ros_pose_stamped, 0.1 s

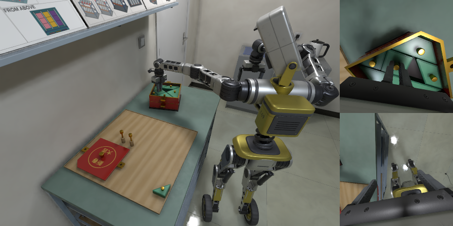R 274 52 1153, 0 0 -100, 0 -100 0, 110. L 447 620 956, 0 0 -100, 73 -68 0, 15. Base. Camera -727 479 1664, 78 4 -62, 6 -100 2
right_pose: {position: {x: 0.2743, y: 0.0522, z: 1.1530}, orientation: {x: 1.000, y: 0.000, z: 0.000, w: 0.000}}
right_gripper: {position: 0.1100}
left_pose: {position: {x: 0.4468, y: 0.6195, z: 0.9562}, orientation: {x: 0.917, y: 0.399, z: 0.000, w: 0.000}}
left_gripper: {position: 0.0146}
base: {forward: 0.0000, left: 0.0000, turn_left: 0.000}

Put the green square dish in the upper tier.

right_pose: {position: {x: 0.2744, y: 0.0522, z: 1.1531}, orientation: {x: 1.000, y: 0.000, z: 0.000, w: 0.000}}
left_gripper: {position: 0.0246}
